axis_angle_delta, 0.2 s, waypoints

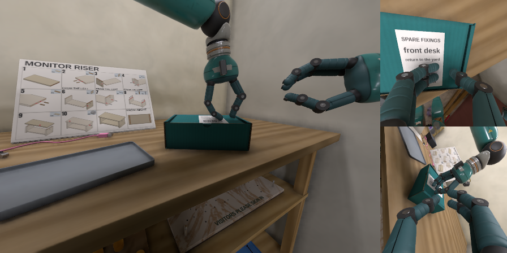R 465 -241 151, 47 87 -16, 45 -7 89, 13, tips 0 -16 145, 12 15 147, -12 15 146. L 543 -121 89, 0 -18 -98, -10 -98 17, 20, tips 0 20 145, 12 -17 145, -12 -17 146. Base. Head -3 13. Camera 187 -4 136, 97 -5 -23, -5 -100 0

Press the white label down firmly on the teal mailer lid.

right position: 0.1 0.2 0.0; gripper: 1.3; thumb: 0.0 0.0 0.0; index: 0.0 0.0 0.0; middle: 0.0 0.1 0.0
left position: 0.1 -0.1 -0.6; rotation: -0.04 0.94 -0.33 0.4; gripper: 3.0; thumb: 0.0 0.3 0.0; index: 0.0 -1.1 0.3; middle: 0.0 -0.9 0.2
base: 0.0 0.0 0.0
head: -0.5 -0.1
